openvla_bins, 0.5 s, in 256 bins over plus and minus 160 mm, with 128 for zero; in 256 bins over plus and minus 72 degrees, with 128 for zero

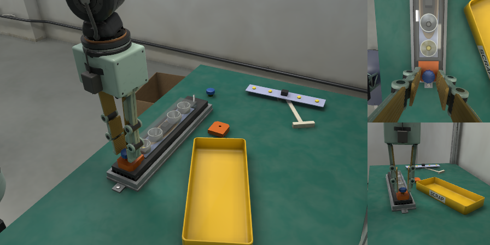R -130 54 779, 5 82 57, 78 33 -53, 35. Camera 578, -4 -82 -57

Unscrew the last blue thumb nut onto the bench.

127 128 128 131 192 173 51
